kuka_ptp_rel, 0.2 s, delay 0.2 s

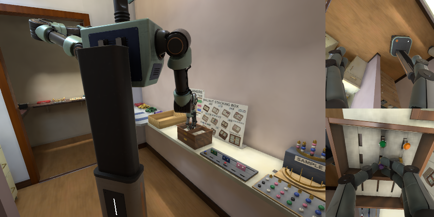R joints 19 -1 72 -1 -90 34, 520 -231 108, 0 -1 -100, 83 -56 1, 3, tips 0 -11 145, 12 9 147, -12 10 146. L joints 12 115 104 -63 96 -77, 386 489 612, 0 0 -100, 0 -100 0, 126, tips 0 75 145, 12 -74 147, -12 -74 147. Torso joints 935. Base. Camera -590 -383 569, 91 31 -26, 31 -95 -5

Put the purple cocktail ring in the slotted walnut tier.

R: PTP_REL {A1 0.26, A2 -0.01, A3 -1.30, A4 0.01, A5 1.02, A6 0.03}
R: GRIP(0.0)
L: PTP_REL {A1 -0.21, A2 0.23, A3 -0.03, A4 0.17, A5 -0.22, A6 -0.06}
